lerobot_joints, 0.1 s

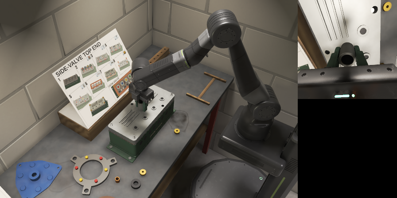R joints -36 39 81 0 59 -47, 522 250 156, 0 0 -100, -99 12 0, 34. Torso joints 463. Base. Camera -27 996 1149, 39 -58 -71, -82 -57 0
{"j1.pos": -35.5, "j2.pos": 39.5, "j3.pos": 81.2, "j4.pos": 0.0, "j5.pos": 59.2, "j6.pos": -47.5, "grip.pos": 31, "t1.pos": 463.3, "forward.pos": 0.0, "left.pos": 0.0, "turn_left.pos": 0.0}

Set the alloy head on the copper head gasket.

{"j1.pos": -35.5, "j2.pos": 39.3, "j3.pos": 81.2, "j4.pos": 0.0, "j5.pos": 59.4, "j6.pos": -47.5, "grip.pos": 21, "t1.pos": 463.7, "forward.pos": -0.1, "left.pos": 0.1, "turn_left.pos": 0.0}
